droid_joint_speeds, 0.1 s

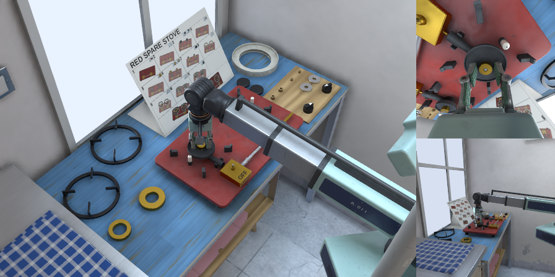R joints -46 98 128 128 0 -98 -127, 539 514 97, 0 0 -100, 11 99 0, 36. Torso joints 536. Base. Camera -433 630 1241, 65 -9 -75, -14 -99 0

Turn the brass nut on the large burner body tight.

[0.00, 0.00, 0.000, 0.000, 0.00, 0.00, -0.03, 1.00, 0.000, 0.000, 0.000, 0.00]
